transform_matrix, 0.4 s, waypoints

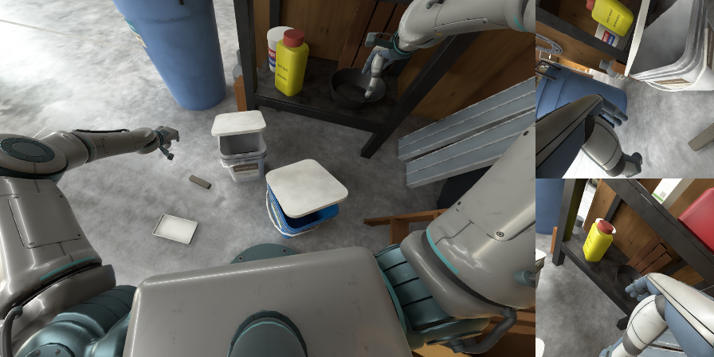R 605 -390 767, 0 1 -100, 95 -32 0, 93, tips 15 -10 122, 21 103 119, 4 105 123, -13 105 119, -28 101 98. L 688 360 470, 22 36 -91, -87 49 -1, 58, tips 15 -12 122, 21 -85 123, 4 -86 123, -12 -87 119, -28 -87 105. Camera 114 -8 1118, 47 -6 -88, -13 -99 0
right matrix: 0.324 0.946 0.000 0.605 0.946 -0.324 0.007 -0.390 0.006 -0.002 -1.000 0.767; gripper: 0.093; thumb: 0.015 -0.010 0.122; index: 0.021 0.103 0.119; middle: 0.004 0.105 0.123; ring: -0.013 0.105 0.119; little: -0.028 0.101 0.098
left matrix: -0.443 -0.869 0.220 0.688 -0.789 0.495 0.364 0.360 -0.425 -0.013 -0.905 0.470; gripper: 0.058; thumb: 0.015 -0.012 0.122; index: 0.021 -0.085 0.123; middle: 0.004 -0.086 0.123; ring: -0.012 -0.087 0.119; little: -0.028 -0.087 0.105

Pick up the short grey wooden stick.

right matrix: 0.331 0.944 0.000 0.606 0.944 -0.331 0.006 -0.394 0.006 -0.002 -1.000 0.769
left matrix: -0.474 -0.844 0.250 0.707 -0.753 0.536 0.382 0.337 -0.457 -0.007 -0.890 0.453; gripper: 0.062; thumb: 0.015 -0.009 0.122; index: 0.021 -0.086 0.123; middle: 0.004 -0.087 0.123
